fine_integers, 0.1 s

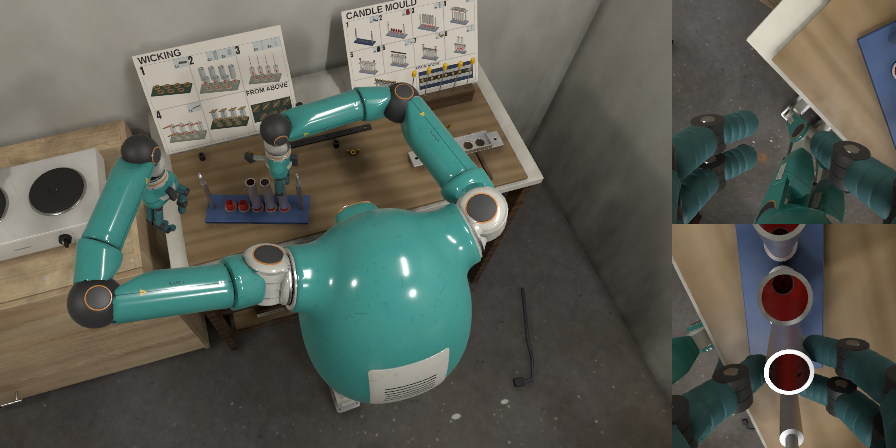R 350 153 1012, 3 5 -100, 96 -29 2, 15, tips 0 -16 145, 12 19 147, -12 13 145. L 273 416 1109, -6 1 -100, 69 -72 -4, 31, tips 0 24 145, 12 -23 147, -12 -24 146. Base. Camera -417 200 2193, 46 -11 -88, -27 -96 -2
35033,15293,101239,-25071,-18561,-840,1492,0,-1596,14523,1151,1897,14663,-1151,1315,14473,27348,41634,110860,-28904,-11545,773,3079,0,2442,14544,1152,-2320,14668,-1152,-2375,14644,0,0,0

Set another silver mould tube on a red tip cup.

35030,15279,100999,-25075,-18561,-832,43,0,-662,14117,1152,921,14365,-1152,940,14392,27345,41636,110856,-28905,-11544,774,3309,0,2642,14544,1152,-2520,14668,-1151,-2575,14644,-14,-22,0
